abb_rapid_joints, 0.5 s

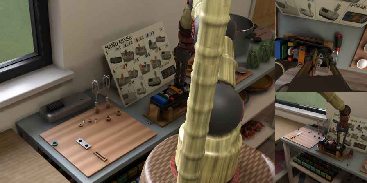R joints 51 57 21 52 0 49 -62, 513 -594 117, 0 0 -100, 19 -98 0, 27. Torso joints 377. Base. Camera -300 695 1038, 53 -64 -55, -75 -66 5
MoveAbsJ [51.0,57.0,21.1,52.3,0.2,49.0,-61.8], vmax, fine, tool0;
g_MoveTo 26.9;
Set_torso [377.4];
Set_base [0.0,0.0,0.0];

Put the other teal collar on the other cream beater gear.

MoveAbsJ [49.4,50.7,22.3,57.1,0.2,49.2,-60.2], vmax, fine, tool0;
Set_base [0.1,-0.1,0.0];
